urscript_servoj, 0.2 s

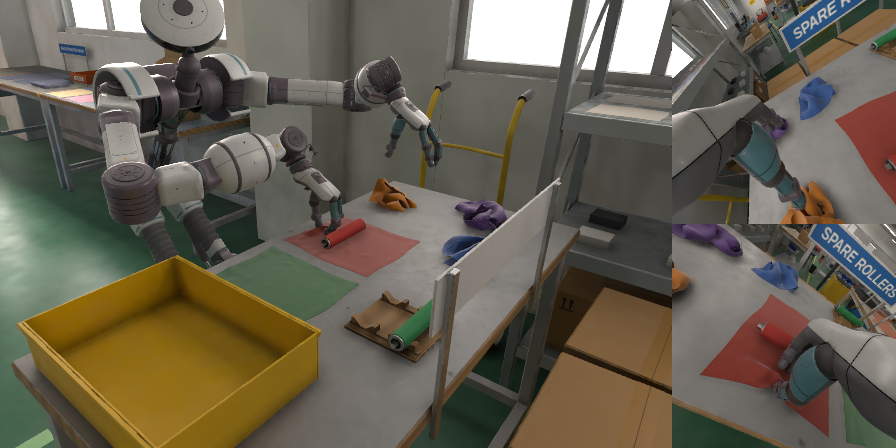R joints 105 32 -81 116 40 -92 82, 699 16 871, 0 0 -100, 100 -3 0, 24, tips 22 35 153, 29 80 155, 6 79 154. L joints 112 52 -65 102 59 -85 50, 823 263 1042, -1 0 -100, -100 -7 1, 119, tips 22 14 152, 30 -130 154, 6 -130 154. Torso joints 369. Base. Camera 1516 -961 1465, -56 71 -42, 78 62 1
servoj([1.8322, 0.5542, -1.4142, 2.0287, 0.7063, -1.6004, 1.4254]) # right
rq_move(204) # right
set_thumb([0.022, 0.035, 0.153]) # right
set_index([0.029, 0.080, 0.155]) # right
set_middle([0.006, 0.079, 0.154]) # right
servoj([1.9467, 0.9052, -1.1288, 1.7858, 1.0262, -1.4764, 0.8656]) # left
rq_move(0) # left
set_thumb([0.022, 0.014, 0.152]) # left
set_index([0.030, -0.130, 0.154]) # left
set_middle([0.006, -0.130, 0.154]) # left
set_torso([0.369])
set_base([0.000, 0.000, 0.0000])

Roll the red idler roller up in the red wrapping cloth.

servoj([1.8303, 0.5534, -1.4161, 2.0257, 0.7103, -1.6004, 1.4230]) # right
rq_move(221) # right
set_thumb([0.022, 0.039, 0.153]) # right
set_index([0.030, 0.075, 0.155]) # right
set_middle([0.006, 0.074, 0.154]) # right
servoj([1.9469, 0.9046, -1.1289, 1.7848, 1.0261, -1.4763, 0.8652]) # left
set_base([0.000, 0.000, -0.0003])
